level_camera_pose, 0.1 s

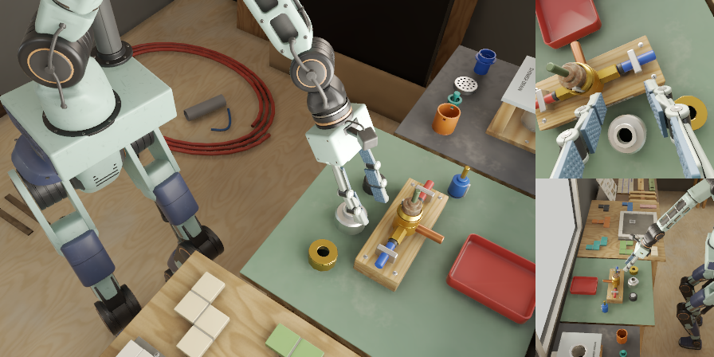R 179 718 526, 40 87 -29, -67 6 -74, 50. Base. Camera 851, 0 78 63, 100 0 0
R545680381540587471433506426050 B500500500

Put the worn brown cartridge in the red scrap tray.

R551674385551578463438504422050
